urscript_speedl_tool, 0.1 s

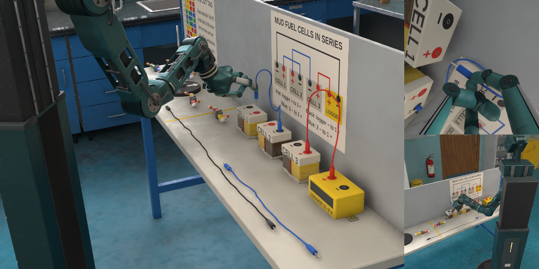R 121 584 1672, 87 41 29, 39 -91 11, 13, tips 0 28 103, 7 4 149, -7 4 149. Base. Camera 743, -3 40 92, 100 7 0

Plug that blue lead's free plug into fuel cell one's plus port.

speedl(in_tool([-0.010, -0.042, 0.010, -0.02, 0.02, -0.07]), a=5)
rq_move(235)
set_thumb([0.000, 0.000, 0.000])
set_index([0.000, 0.000, 0.000])
set_middle([0.000, 0.000, 0.000])
set_base([0.000, 0.000, 0.00])
